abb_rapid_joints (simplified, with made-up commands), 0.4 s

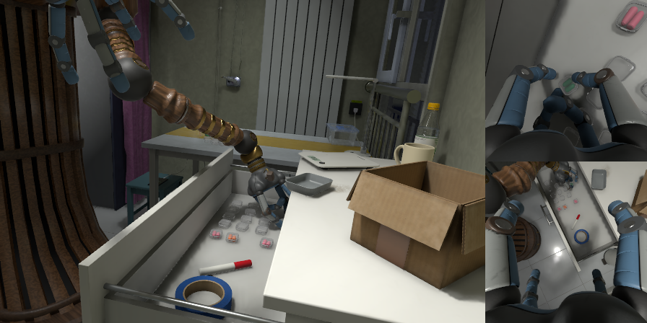R joints 50 80 -63 105 105 -89 105, 669 -145 1093, 4 56 -83, 67 -63 -39, 195, tips 0 -110 179, 109 0 179, 0 109 179, -109 0 179. L joints -35 71 120 99 -24 -60 -1, 748 379 621, 59 2 -81, 3 -100 0, 32, tips 0 29 179, 40 0 179, 1 -22 180, 26 0 113. Torso joints 221. Camera 1179 -526 1078, -54 80 -26, 82 57 7
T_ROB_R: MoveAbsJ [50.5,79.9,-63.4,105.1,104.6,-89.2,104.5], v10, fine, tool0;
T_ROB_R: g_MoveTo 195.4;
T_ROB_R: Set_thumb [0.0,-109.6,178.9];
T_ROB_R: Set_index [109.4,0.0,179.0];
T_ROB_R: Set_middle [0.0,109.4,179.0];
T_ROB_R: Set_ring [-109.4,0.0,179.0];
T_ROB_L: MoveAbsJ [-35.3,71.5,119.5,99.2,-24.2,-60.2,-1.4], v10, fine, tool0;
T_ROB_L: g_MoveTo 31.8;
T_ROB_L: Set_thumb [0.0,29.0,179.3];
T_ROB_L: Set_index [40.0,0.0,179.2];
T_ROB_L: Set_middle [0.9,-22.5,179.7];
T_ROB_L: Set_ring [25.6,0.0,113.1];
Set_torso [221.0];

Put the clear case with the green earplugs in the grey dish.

T_ROB_L: MoveAbsJ [-35.7,71.9,119.3,100.5,-24.4,-61.0,-1.5], v20, fine, tool0;
T_ROB_L: g_MoveTo 15.9;
T_ROB_L: Set_thumb [0.0,18.0,175.3];
T_ROB_L: Set_index [39.7,0.0,179.3];
T_ROB_L: Set_middle [-0.1,-12.5,174.7];
T_ROB_L: Set_ring [25.7,0.0,114.0];
